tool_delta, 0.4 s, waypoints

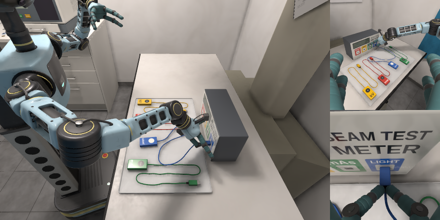R 172 574 445, 67 74 0, 0 0 -100, 112, tips 19 -92 115, 19 92 115, -19 9 131, -19 -8 131. L -263 238 863, 62 29 -73, -74 -10 -67, 112, tips 19 66 131, 19 -66 131, -19 -66 131, -19 66 131. Base. Camera 1457, 1 67 74, 100 -1 0

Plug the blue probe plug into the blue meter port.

R498501499500501500500t500500500i500500500m500487494r500513495 L500497503500500500500 B500500500
